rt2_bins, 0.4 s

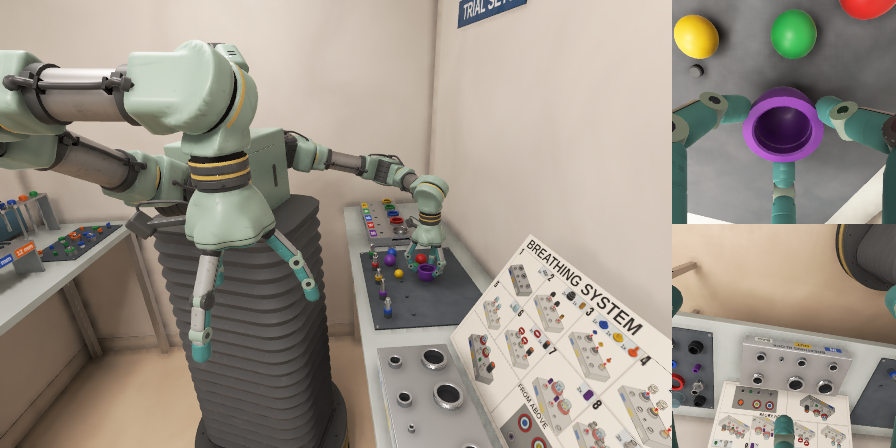R 330 -463 336, 0 0 -100, 0 100 0, 142, tips 0 -82 147, 71 41 147, -71 41 147. L 508 177 43, 0 0 -100, 26 96 0, 51, tips 0 33 146, 30 -17 146, -29 -17 146. Base. Camera 558 -761 583, -31 87 -39, 95 31 -5

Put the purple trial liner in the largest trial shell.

0 128 128 128 128 128 128 0 128 128 128 128 128 128 128 128 128 121 142 158 128 128 129 190 128 127 128 127 128 128 128 128 128 128 128 128
